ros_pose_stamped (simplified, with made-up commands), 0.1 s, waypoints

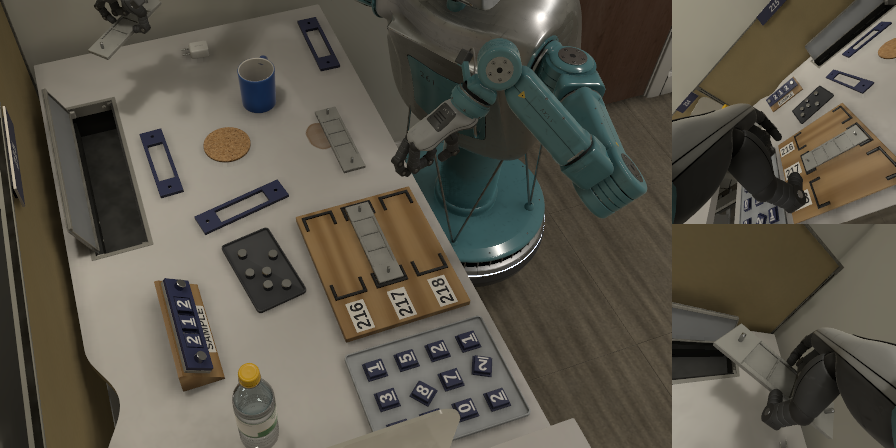R 606 -525 193, 1 -1 -100, 26 -96 1, 26, tips 17 19 108, 16 76 107, 6 44 63. L 543 184 228, 0 0 -100, -93 36 0, 36, tips 15 -12 112, 15 -82 113, 6 -44 74. Base. Camera 1330 654 1228, -47 -40 -79, -65 76 0
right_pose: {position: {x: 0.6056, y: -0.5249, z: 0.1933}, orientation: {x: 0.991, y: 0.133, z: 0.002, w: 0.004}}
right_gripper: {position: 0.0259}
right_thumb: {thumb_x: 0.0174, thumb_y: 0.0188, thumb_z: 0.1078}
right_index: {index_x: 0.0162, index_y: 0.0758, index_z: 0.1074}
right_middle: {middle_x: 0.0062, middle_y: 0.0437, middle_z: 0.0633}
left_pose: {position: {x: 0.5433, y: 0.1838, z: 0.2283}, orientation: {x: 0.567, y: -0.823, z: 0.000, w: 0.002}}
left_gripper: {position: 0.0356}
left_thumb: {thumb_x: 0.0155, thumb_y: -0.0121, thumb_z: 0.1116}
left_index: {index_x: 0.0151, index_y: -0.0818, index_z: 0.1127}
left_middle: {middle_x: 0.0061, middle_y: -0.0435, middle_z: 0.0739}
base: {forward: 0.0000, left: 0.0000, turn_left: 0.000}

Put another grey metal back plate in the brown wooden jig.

right_pose: {position: {x: 0.6048, y: -0.4983, z: 0.2256}, orientation: {x: 0.972, y: 0.237, z: 0.000, w: 0.000}}
right_gripper: {position: 0.0109}
right_thumb: {thumb_x: 0.0180, thumb_y: 0.0371, thumb_z: 0.1013}
right_index: {index_x: 0.0187, index_y: 0.0591, index_z: 0.1014}
right_middle: {middle_x: 0.0065, middle_y: 0.0437, middle_z: 0.0639}
left_pose: {position: {x: 0.5435, y: 0.1840, z: 0.2279}, orientation: {x: 0.568, y: -0.823, z: -0.001, w: 0.000}}
left_gripper: {position: 0.0357}
left_thumb: {thumb_x: 0.0155, thumb_y: -0.0124, thumb_z: 0.1119}
left_middle: {middle_x: 0.0062, middle_y: -0.0434, middle_z: 0.0730}
base: {forward: 0.0000, left: -0.0006, turn_left: 0.001}
